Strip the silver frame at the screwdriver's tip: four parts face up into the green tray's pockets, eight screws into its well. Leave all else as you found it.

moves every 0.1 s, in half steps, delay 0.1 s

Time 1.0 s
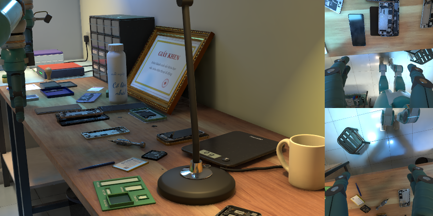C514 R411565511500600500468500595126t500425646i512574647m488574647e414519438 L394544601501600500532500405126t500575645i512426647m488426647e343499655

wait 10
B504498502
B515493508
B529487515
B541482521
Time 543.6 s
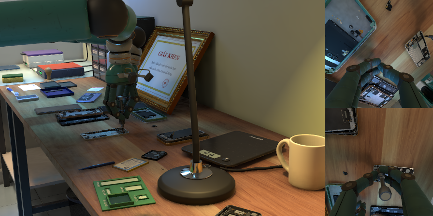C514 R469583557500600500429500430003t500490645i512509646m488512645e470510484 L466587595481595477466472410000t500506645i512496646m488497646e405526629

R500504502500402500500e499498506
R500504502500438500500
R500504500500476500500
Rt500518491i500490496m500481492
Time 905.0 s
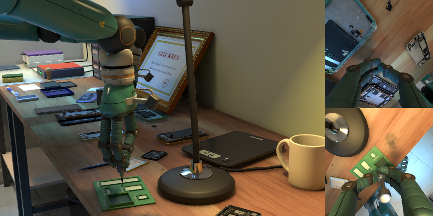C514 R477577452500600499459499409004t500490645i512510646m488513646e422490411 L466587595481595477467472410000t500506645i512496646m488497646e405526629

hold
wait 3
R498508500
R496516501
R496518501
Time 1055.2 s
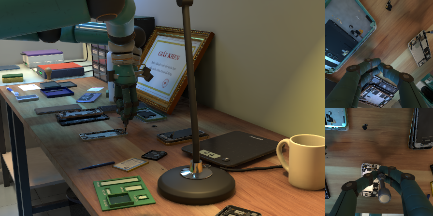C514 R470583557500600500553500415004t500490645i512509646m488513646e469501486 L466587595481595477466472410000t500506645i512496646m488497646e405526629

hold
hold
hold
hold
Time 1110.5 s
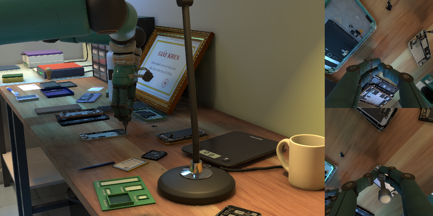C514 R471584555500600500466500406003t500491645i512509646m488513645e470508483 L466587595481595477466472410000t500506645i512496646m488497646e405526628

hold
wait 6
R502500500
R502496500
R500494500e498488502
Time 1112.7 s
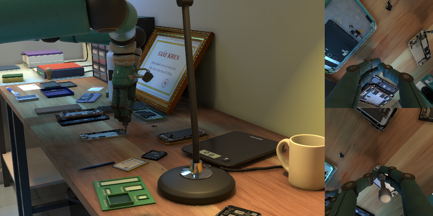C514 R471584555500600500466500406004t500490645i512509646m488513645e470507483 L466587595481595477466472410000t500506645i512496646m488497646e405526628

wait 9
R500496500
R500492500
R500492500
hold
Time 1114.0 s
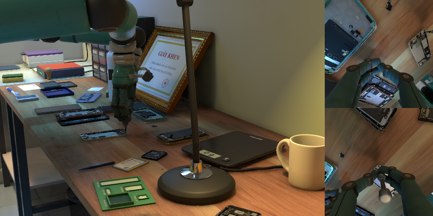C514 R471583555500600500466500406004t500490645i512509646m488513645e470507483 L466587595481595477467472410000t500506645i512496646m488497646e405526628

R502498500
R504500499
hold
R500504500
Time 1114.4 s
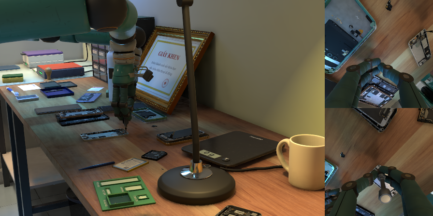C514 R471583555500600500466500406004t500490645i512509646m488513645e470507483 L466587595481595477467472410000t500506645i512496646m488497646e405526628

R500504500
R500506500
hold
R500504500t500515492i500493497m500482492
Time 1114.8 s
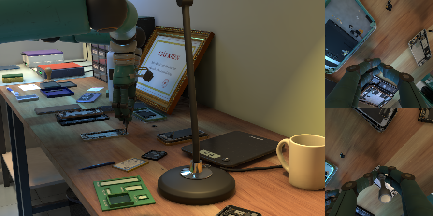C514 R471583555500600500466500406004t500490645i512509646m488513645e470507483 L466587595481595477466472410000t500506645i512496646m488497646e405526628

R500506500t500518491i500492496m500480491
Rt500520490i500490496m500479490
Rt500520489i500489495m500478489
Rm500478490
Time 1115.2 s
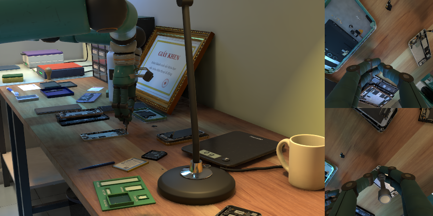C514 R471584555500600500466500406003t500491645i512509646m488513645e470507483 L466587595481595477467472410000t500506645i512496646m488497646e405526628

hold
hold
hold
hold
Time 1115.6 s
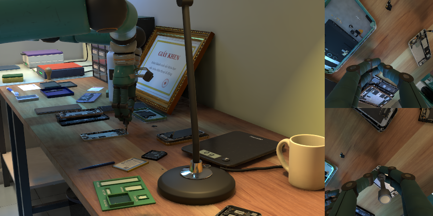C514 R471584555500600500466500406003t500491645i512509645m488513645e470507483 L466587595481595477467472410000t500506645i512496646m488497646e405526628

hold
hold
hold
hold
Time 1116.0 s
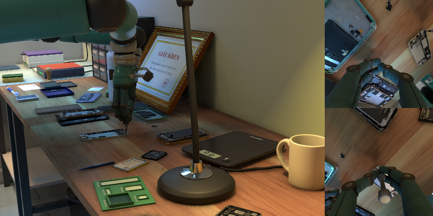C514 R471584555500600500466500406003t500491645i512509645m488513645e470507483 L466587595481595477466472410000t500506645i512496646m488497646e405526628

hold
hold
R500502500
hold
R500500500
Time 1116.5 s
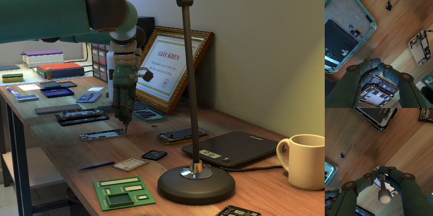C514 R471583555500600500466500406003t500491645i512509645m488513645e470507483 L466587595481595477467472410000t500506645i512496646m488497646e405526628

R500498500t500518491i500492497m500479491
R500496500t500517491i500493497m500480491
R500492500t500514493i500495498m500483492
R500488500
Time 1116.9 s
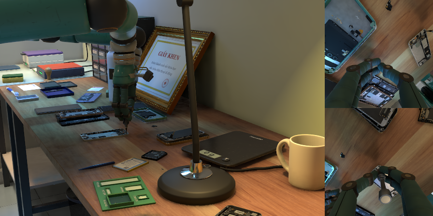C514 R471583555500600500466500406004t500491645i512509646m488513645e470507483 L466587595481595477467472410000t500506645i512496646m488497646e405526628

R500486500500508500500
R500490498500542500500
R499496496500580500500
R499500496500600500500e500492498
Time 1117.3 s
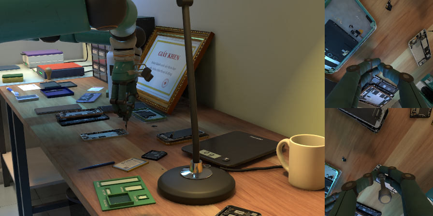C514 R471581555500600500447500415004t500490645i512509646m488513645e470506483 L466587595481595477467472410000t500506645i512496646m488497646e405526628

R500500498502604500500t500516492i500493497m500481491
R498500498500604500500t500519491i500491497m500479491
R498498498500604500500t500521489i500489495m500478489e498490502
R497500496500604500500
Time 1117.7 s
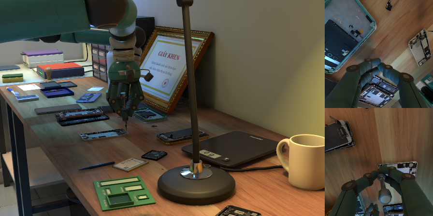C514 R471581555500600500403500475003t500491645i512509646m488513645e470505482 L466587595481595477466472410000t500506645i512496646m488497646e405526629

R498500498502604500500
R496502499500604500500i500490496
R496500501500604500500e499490504
R496500501500604500500
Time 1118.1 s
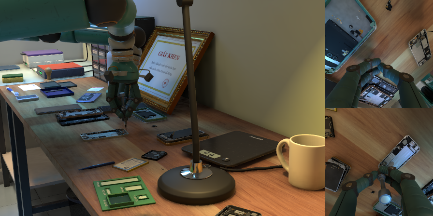C514 R470581554500600500413500549003t500491645i512509646m488513645e470504482 L466587595481595477467472410000t500506645i512496646m488497646e405526628

R496500501502604500500
R496500501502602500500e499492504
R498500502500604500500
R497498505500604502500
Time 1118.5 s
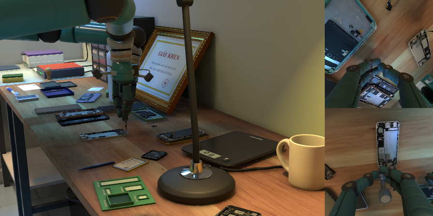C514 R470581555500600500481500598003t500491645i512509646m488513645e469501483 L466587595481595477467472410000t500506645i512496646m488497646e405526628

R496500503500596502500
R500500500500562500500
R500500500
Rt500518491i500491497m500479491
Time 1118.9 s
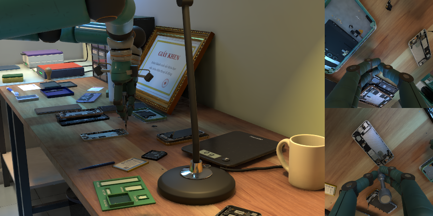C514 R469581555500600499527501596003t500491645i512509646m488513645e469502483 L466587595481595477466472410000t500506645i512496646m488497646e405526628

Rt500514493i500495498m500483492
hold
hold
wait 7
R500500502502544500500e498490502
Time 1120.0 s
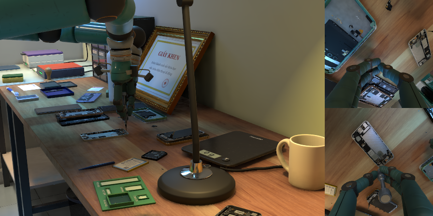C514 R469581555500600499527501596004t500490645i512509646m488513645e469502483 L466587595481595477467472410000t500506645i512496646m488497646e405526628

R501500504502588500500
R501500504500604500500t500515493i500493497m500482492
R501500504500604500500t500517491i500491496m500480491e498490511
R503500504500604500500t500519490i500490496m500478490
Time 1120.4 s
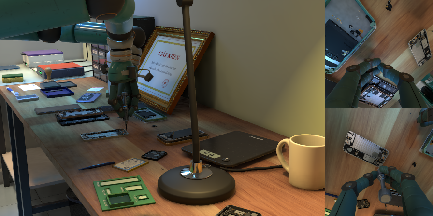C514 R469581555500600500570500572004t500490645i512509646m488513645e469500484 L466587595481595477466472410000t500506645i512496646m488497646e405526628

R503498504502606500500t500521489i500489495m500478489
R502500502502606500500
R504500501500606500500e498490502
R504500501500604500500
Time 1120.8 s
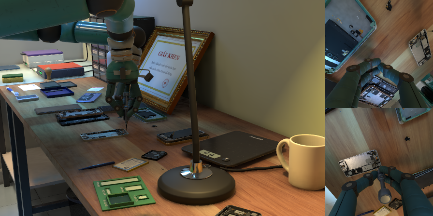C514 R470581556500600500600500493003t500491645i512509646m488513645e468498485 L466587595481595477467472410000t500506645i512496646m488497646e405526629

R502498502500604500500
R504496499502606500500e498486502
R504502499502598500500
R502506500500562500500
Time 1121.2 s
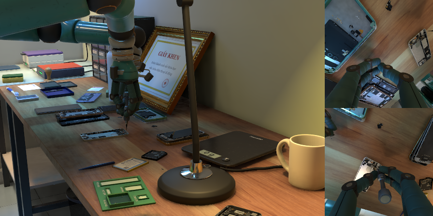C514 R471581556500600500573500432003t500491645i512509646m488513645e468497486 L466587595481595477466472410000t500506645i512496646m488497646e405526629

R500512498500524500500
R500512500500504500500t500518491i500491497m500479491
R500510500t500514493i500495498m500483492
R500506500
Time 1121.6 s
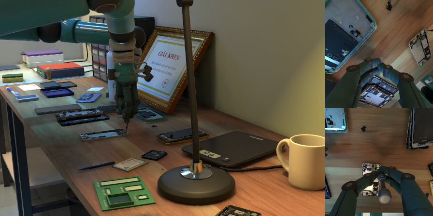C514 R471583556500600500551500414003t500491645i512509646m488513646e468497487 L466587595481595477467472410000t500506645i512496646m488497646e405526629

R500504500
R500504500
hold
R500504500t500515493i500493497m500482492
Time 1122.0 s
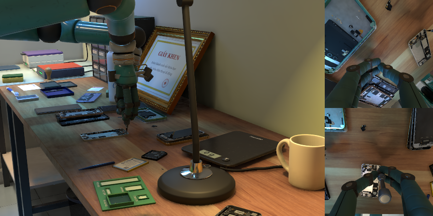C514 R471584556500600500552500414004t500490645i512509646m488513645e468498487 L466587595481595477466472410000t500506645i512496646m488497646e405526629

Rt500517491i500492496m500480491
Rt500519490i500490496m500479490
Rt500520489i500489495m500478489
hold
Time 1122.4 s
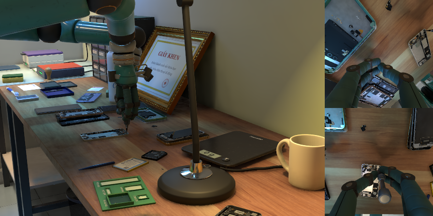C514 R471584556500600500552500414003t500491645i512509646m488513645e468498487 L466587595481595477467472410000t500506645i512496646m488497646e405526629

hold
hold
hold
hold
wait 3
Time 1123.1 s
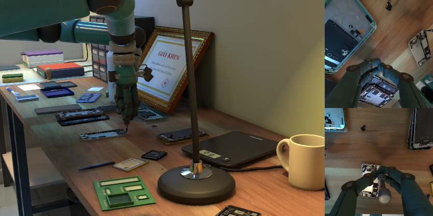C514 R471584556500600500552500414003t500491645i512509646m488513645e468498487 L466587595481595477466472410000t500506645i512496646m488497646e405526629

hold
hold
R500498500
R498494500
R500494500t500518491i500492497m500480491
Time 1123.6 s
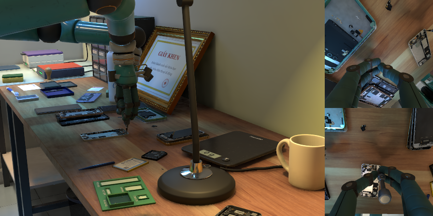C514 R471583556500600500552500414003t500491645i512509646m488513645e468498487 L466587595481595477467472410000t500506645i512496646m488497646e405526629

Rt500514493i500495498m500483492
hold
R498500500
Rm500483493
R500502500
R500504500
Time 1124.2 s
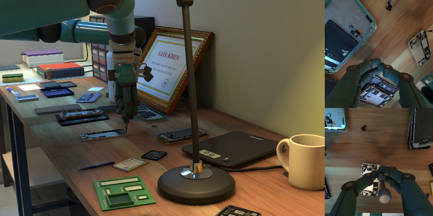C514 R471583556500600500552500414004t500490645i512509646m488513645e468497486 L466587595481595477466472410000t500506645i512496646m488497646e405526629

R500506500
R500504500
R500504500
hold
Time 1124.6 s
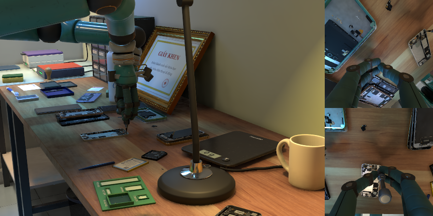C514 R471584556500600500552500414004t500490645i512509646m488513645e468498487 L466587595481595477466472410000t500506645i512496646m488497646e405526629

Rt500515493i500493498m500482492
Rt500517492i500492497m500480491
Rt500519490i500490496m500478490
Rt500520489i500489495m500478489
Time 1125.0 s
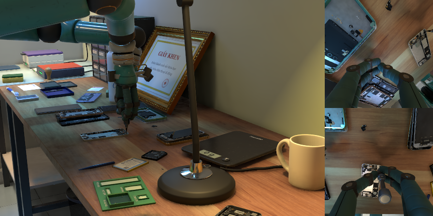C514 R471584556500600500552500414003t500491645i512509646m488513645e468498487 L466587595481595477467472410000t500506645i512496646m488497646e405526629

hold
hold
hold
hold
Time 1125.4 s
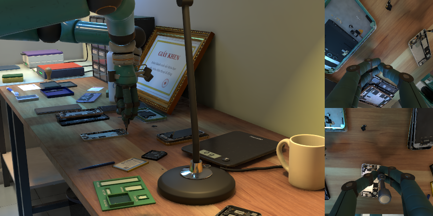C514 R471584556500600500552500414003t500491645i512509646m488513645e468498487 L466587595481595477466472410000t500506645i512496646m488497646e405526629

hold
hold
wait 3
R500498498
R500494498
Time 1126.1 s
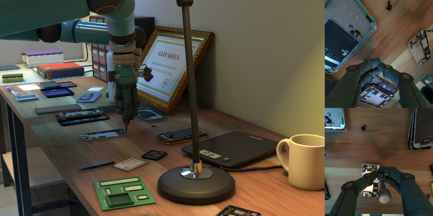C514 R471584556500600500552500414003t500491645i512509646m488513645e468498487 L466587595481595477466472410000t500506645i512496646m488497646e405526629

R500494500t500518491i500492497m500480491
Rt500514493i500495498m500483492
hold
hold
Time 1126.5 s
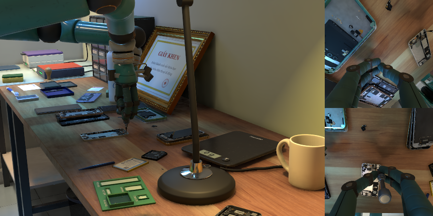C514 R471583556500600500552500414003t500490645i512509646m488513645e468497486 L466587595481595477466472410000t500506645i512496646m488497646e405526629

Rm500483493
R500502500
R500504500
R500506500
hold
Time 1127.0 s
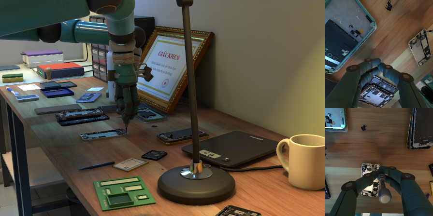C514 R471583556500600500552500414004t500490645i512509646m488513646e468498486 L466587595481595477467472410000t500506645i512496646m488497646e405526629

R500504498
hold
Rt500515493i500494497m500482492
Rt500517492i500492497m500480491
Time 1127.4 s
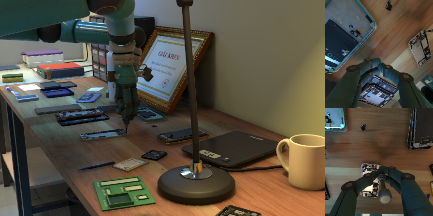C514 R471584556500600500552500414004t500490645i512509646m488513646e468498486 L466587595481595477467472410000t500506645i512496646m488497646e405526629

Rt500520490i500490496m500479490
Rt500521489m500478489
Ri500489495
hold
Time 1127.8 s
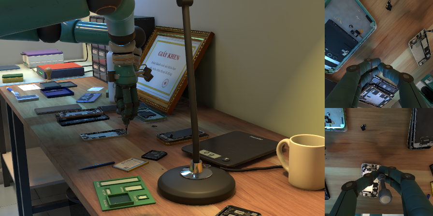C514 R471584556500600500552500414003t500491645i512509646m488513645e468498486 L466587595481595477467472410000t500506645i512496646m488497646e405526629

hold
hold
hold
hold
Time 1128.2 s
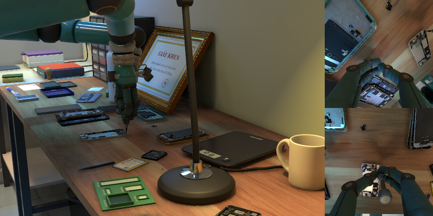C514 R471584556500600500552500414003t500491645i512509646m488513645e468498486 L466587595481595477466472410000t500506645i512496646m488497646e405526629

hold
hold
hold
R500500500
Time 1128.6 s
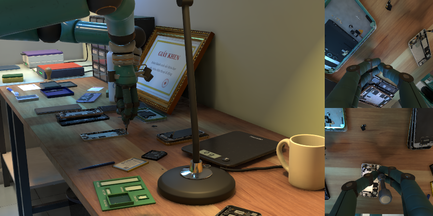C514 R471584556500600500552500414003t500491645i512509646m488513645e468498486 L466587595481595477466472410000t500506645i512496646m488497646e405526629

R500498500
R500498500t500518491i500492497m500479491
Rt500514493i500495498m500482492
hold
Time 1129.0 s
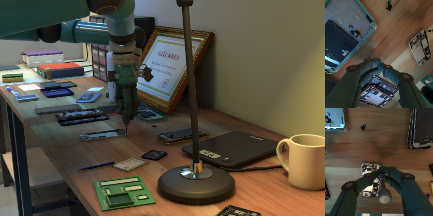C514 R471583556500600500552500414004t500490645i512509646m488513646e468498486 L466587595481595477466472410000t500506645i512496646m488497646e405526629

R500502500t500514494
R500504500
hold
R500504498t500515493i500494498
Rt500518491i500492497m500480491
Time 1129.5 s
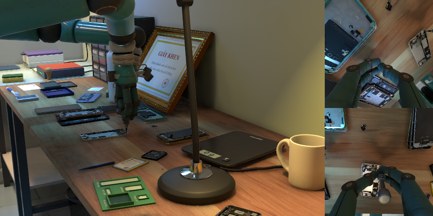C514 R471584556500600500552500414004t500490645i512509646m488513645e468498486 L466587595481595477466472410000t500506645i512496646m488497646e405526629

Rt500520490i500490496m500479490
R500504500t500521489i500489495m500478489
hold
Rt500520489
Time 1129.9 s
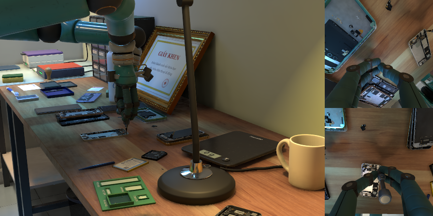C514 R471584556500600500552500414003t500491645i512509646m488513645e468498486 L466587595481595477467472410000t500506645i512496646m488497646e405526629

hold
hold
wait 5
R500504500500496500500
R500504500500472500500e500500500
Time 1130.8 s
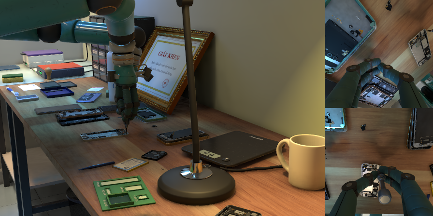C514 R471584556500600500553500415003t500491645i512509646m488513645e468498486 L466587595481595477466472410000t500506645i512496646m488497646e405526629

R498504500500442500500
R496504499498418500500
R496504499498402500500e502508498
R498504498500396500500
